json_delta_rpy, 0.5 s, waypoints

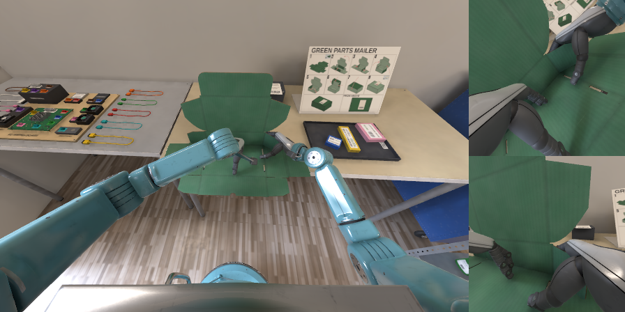R 588 -115 827, 16 73 -66, 98 -2 22, 69, tips 15 6 125, 21 91 125, 4 90 126. L 532 -13 817, -1 -3 -100, -98 21 1, 96, tips 15 12 123, 21 -101 126, 5 -109 125. Base. Head 0 52. Camera 157 0 1317, 62 0 -79, 0 -100 0

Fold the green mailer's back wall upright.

{"right": {"position": {"x": 0.9, "y": 0.0, "z": -17.1}, "rotation": {"roll": -0.3, "pitch": 0.4, "yaw": 0.2}, "grip": 0.68, "thumb": {"thumb_x": 0.1, "thumb_y": -0.2, "thumb_z": 0.0}, "index": {"index_x": -0.3, "index_y": -4.4, "index_z": 1.2}, "middle": {"middle_x": 0.0, "middle_y": -0.5, "middle_z": 0.0}}, "left": {"position": {"x": -1.2, "y": 2.3, "z": -9.4}, "rotation": {"roll": 0.4, "pitch": 2.7, "yaw": 0.0}, "thumb": {"thumb_x": 0.6, "thumb_y": -0.7, "thumb_z": 0.5}, "index": {"index_x": 0.2, "index_y": -3.9, "index_z": -1.8}, "middle": {"middle_x": 0.6, "middle_y": 2.0, "middle_z": 1.3}}, "base": {"forward": 0.0, "left": -0.1, "turn_left": 0.0}}
